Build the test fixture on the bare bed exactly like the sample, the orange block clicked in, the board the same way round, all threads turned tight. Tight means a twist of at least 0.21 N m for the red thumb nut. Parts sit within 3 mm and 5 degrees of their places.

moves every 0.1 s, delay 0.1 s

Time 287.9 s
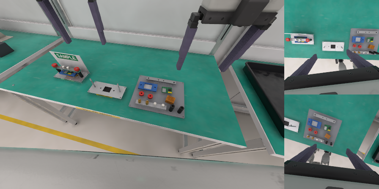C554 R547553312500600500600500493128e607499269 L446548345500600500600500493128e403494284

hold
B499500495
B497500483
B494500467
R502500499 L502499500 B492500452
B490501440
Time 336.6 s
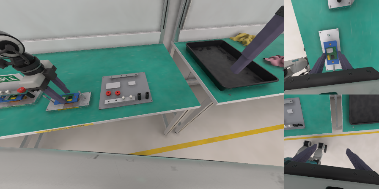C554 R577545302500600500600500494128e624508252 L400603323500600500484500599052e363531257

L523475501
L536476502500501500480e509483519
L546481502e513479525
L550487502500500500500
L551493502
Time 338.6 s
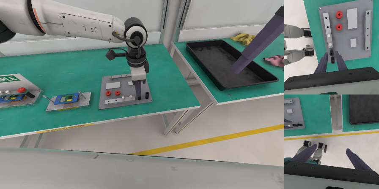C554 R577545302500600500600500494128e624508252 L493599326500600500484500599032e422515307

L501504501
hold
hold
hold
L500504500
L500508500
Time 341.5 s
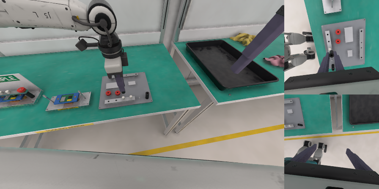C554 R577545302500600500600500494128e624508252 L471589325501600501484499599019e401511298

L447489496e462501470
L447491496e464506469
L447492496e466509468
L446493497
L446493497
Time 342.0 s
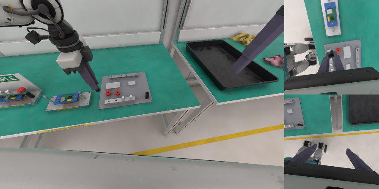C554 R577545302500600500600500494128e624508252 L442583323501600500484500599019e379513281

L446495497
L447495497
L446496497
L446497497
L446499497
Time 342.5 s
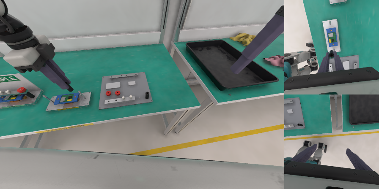C554 R577545302500600500600500494128e624508252 L413580321501600500484500599019e366523263

L447501497
L449504497
L455507497
L465510498
L479512499
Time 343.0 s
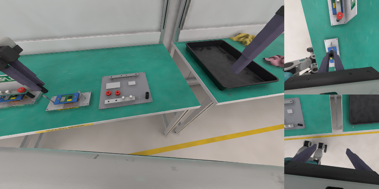C554 R577545302500600500600500494128e624508252 L386582320501600500484500599019e361531250

L491512500
L498507500
L500502500
hold
hold
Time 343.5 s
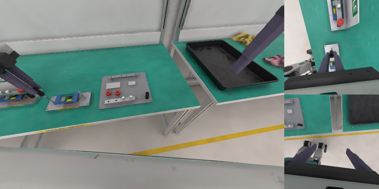C554 R577545302500600500600500494128e624508252 L380586319500600500484500599019e360533248

L501501500
L501502500
L500503500
L500504500
L500505500
L500505500
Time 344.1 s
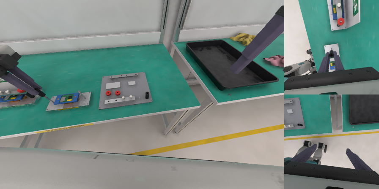C554 R577545302500600500600500494128e624508252 L380588319500600500484500599019e360534248

L500504500
L500505500
L500505500
L500505500
L500505500
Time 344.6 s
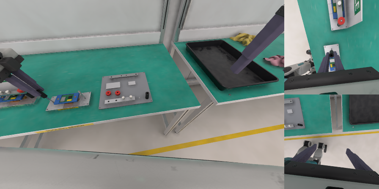C554 R577545302500600500600500494128e624508252 L380590319500600500484500599019e360534247

L500505500
L500503500
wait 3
R500500500 L499501500
hold
L499502500
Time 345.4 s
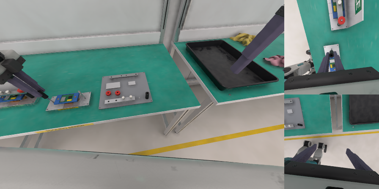C554 R577545302500600500600500494128e624508252 L380591319500600500484500599019e360534247

L500502500
hold
hold
L500506500
L500513500
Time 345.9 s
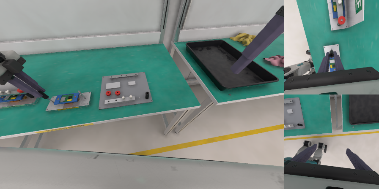C554 R577545302500600500600500494128e624508252 L380592319501600500484500599019e360534247

L500518500
L500519500
L500518500
L500515500
L500511500
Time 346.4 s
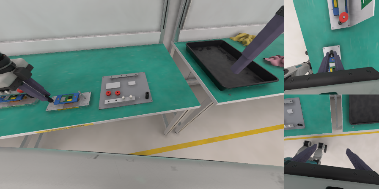C554 R577545302500600500600500494128e624508252 L380601319500600500484500599019e360535247

L500507500
L500503500
hold
hold
L500500500500500500510
hold
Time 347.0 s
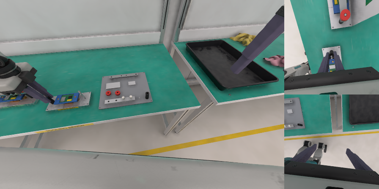C554 R577545302500600500600500494128e624508252 L380604319501600500484500599019e360536247

hold
hold
L501495500
L503487501
L513480501500500500503
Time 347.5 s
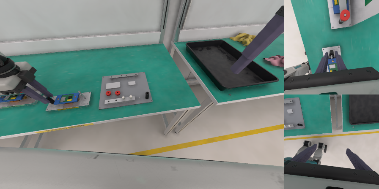C554 R577545302500600500600500494128e624508252 L380603319501600500484500599029e360536247

L529476502
L541477503
L549483504
L553489504
L554493504
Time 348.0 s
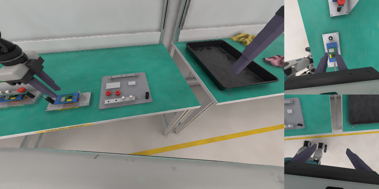C554 R577545302500600500600500494128e624508252 L399592321500600500484500599032e362532254

L554495504e514484532
L554497504e517482533
L554498504e520484534
L554500504e523487535
L554500505e527488536
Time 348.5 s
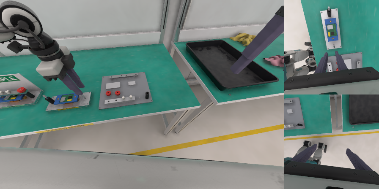C554 R577545302500600500600500494128e624508252 L429590323500600500484500599032e370523272

L554501504e531488535
L554502504e534489534
L554503504
L554504504
L554505504
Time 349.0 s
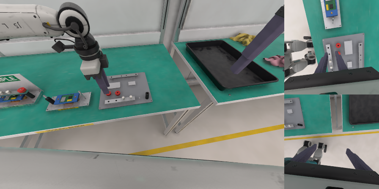C554 R577546302500600500600500494128e624508252 L458591325500600500484500599032e389517292

L554505505
L554506505e547497522
L553507504
L552508504
L548510503
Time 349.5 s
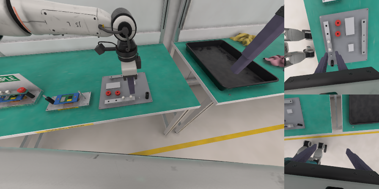C554 R577545302500600500600500494128e624508252 L488595327500600500484500599032e414516305

L541511503
L529511503
L516511502
L506509501
L502504500
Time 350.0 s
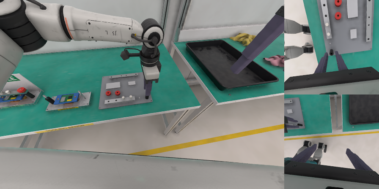C554 R577545302500600500600500494128e624508252 L504600328500600500484500599032e432520309

hold
hold
L499504500
L500508500
L500511500
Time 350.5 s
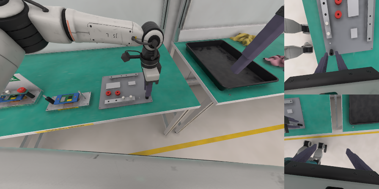C554 R577545302500600500600500494128e624508252 L504602328500600500484500599032e432521310

L500510500
L500507500
L500505500500501500468
L500503500
L500502500
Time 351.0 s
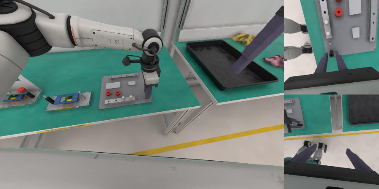C554 R577545302500600500600500494128e624508252 L504606328500600500485500599032e433523310

hold
hold
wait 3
L500497500
L500493500
L500490500
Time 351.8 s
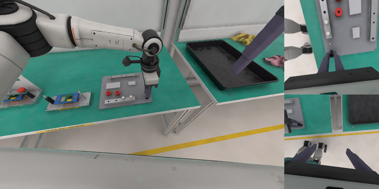C554 R577545302500600500600500494128e624508252 L505606328501600500485500599019e433523310

L498488500
L490485500
L480482500
L466481499
L454482498e458486488
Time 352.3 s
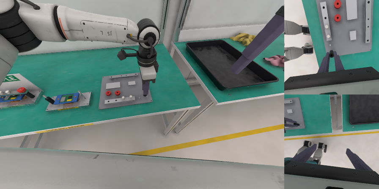C554 R577545302500600500600500494128e624508252 L500599328501600500485500599019e428520309

L448484498
L446485498
L446487498
L446488498
L445489499
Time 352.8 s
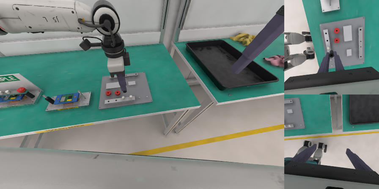C554 R577545302500600500600500494128e624508252 L473590327501600501485500599019e402515300

L445489499
L445490498e463503469
L445492498e466505468
L445494498e470507468
L446495498
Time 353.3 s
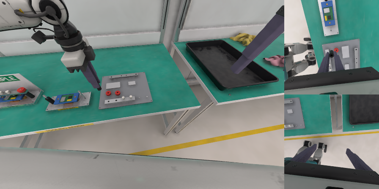C554 R577545302500600500600500494128e624508252 L443584327501600501485500599019e380518284

L453498499
L462502499
L476507500
L489509500
L496506500
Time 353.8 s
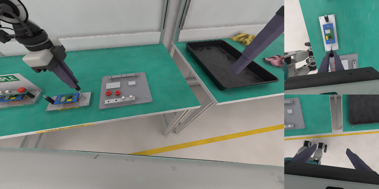C554 R577545302500600500600500494128e624508252 L420585326501600500485500599019e369523270

hold
hold
hold
L501501500
L501502500
L501503500
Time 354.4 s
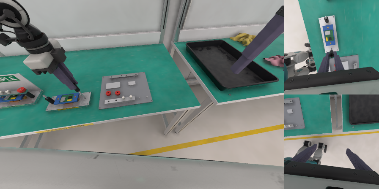C554 R577545302500600500600500494128e624508252 L419586326501600500485500599019e369524270

L500504500
L500505500
L500505500
L500505500
L500505500
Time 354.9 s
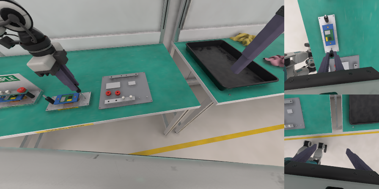C554 R577545302500600500600500494128e624508252 L420588326501600500485500599019e369525270

L500505500
L500505500
L500505500
L500505500
hold
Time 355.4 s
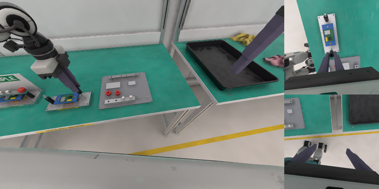C554 R577545302500600500600500494128e624508252 L419591326500600500485500599019e369526270

L500503500
hold
hold
L499502500
L499501500
hold
L499502500
L499503500
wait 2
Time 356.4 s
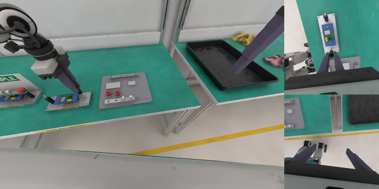C554 R577545302500600500600500494128e624508252 L419591326501600500485500599019e369526270

L500502500
L500501500
hold
L498501499
hold
L499500501
L500500500
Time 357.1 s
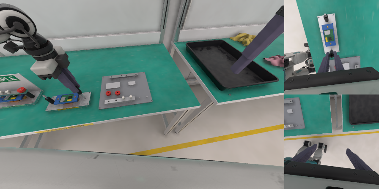C554 R577545302500600500600500494128e624508252 L419592326501600500485500599019e368526269

L500500499
hold
L500501500
L500502500
hold
